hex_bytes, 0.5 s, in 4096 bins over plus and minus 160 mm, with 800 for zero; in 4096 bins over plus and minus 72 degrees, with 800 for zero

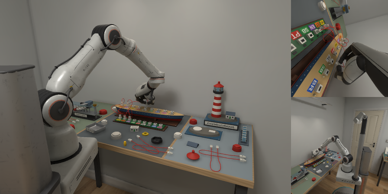R 6 448 1327, 27 79 54, -89 0 45, 0, tips 25 52 155, 26 81 156, 9 64 89, -15 61 79, -31 60 72. Base. Camera 534, -1 29 96, 100 2 0

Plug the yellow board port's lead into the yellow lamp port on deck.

87C7E486D800800800FFF800800800800800800800800800800800800800800800800800800
